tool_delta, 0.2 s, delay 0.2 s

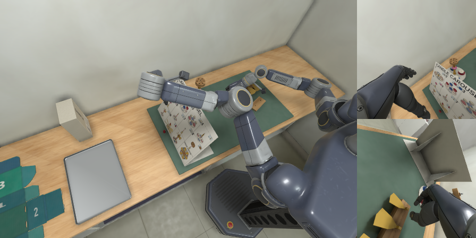R 364 895 711, -21 94 27, -80 0 -60, 8, tips 15 30 125, 15 63 125, 6 44 74, -10 40 66, -21 39 60. L -43 563 471, 17 97 15, 28 10 -96, 96, tips 15 12 123, 21 -106 124, 4 -106 125, -13 -107 122, -28 -104 102. Base. Camera 981, 3 86 51, 100 -4 0

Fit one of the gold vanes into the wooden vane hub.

R506500524500500499501t499500500i500500500m500500500r500500501l500500500 L500500500
